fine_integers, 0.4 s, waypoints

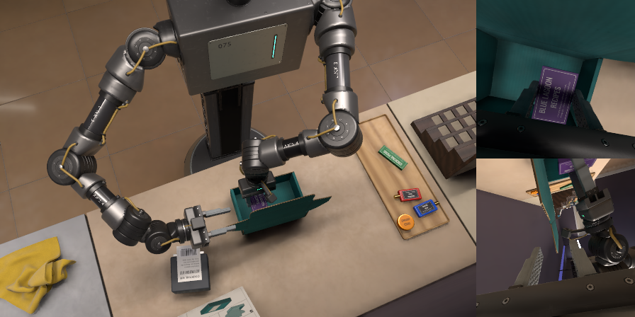R 504 -164 1114, 0 99 -17, -100 0 -1, 44. L 431 -44 967, 24 0 -97, 0 -100 0, 54. Base. Camera 793 -231 2251, -38 12 -92, 29 96 1
50353,-16369,111356,-13406,13237,11144,4401,43108,-4407,96651,31170,76,3871,5384,0,0,0

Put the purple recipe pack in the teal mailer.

50357,-16350,111362,-13410,13240,11141,4401,42794,-4617,88216,31169,78,3870,4387,-6,1,2
